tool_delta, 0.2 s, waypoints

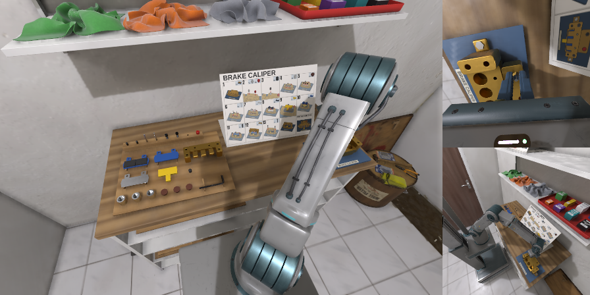R 449 552 555, 0 100 0, -18 0 98, 11. Base. Head -15 49. Camera 611, 0 75 66, 100 0 0

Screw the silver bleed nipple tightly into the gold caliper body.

R500500502500500558489 B500500500 E501500
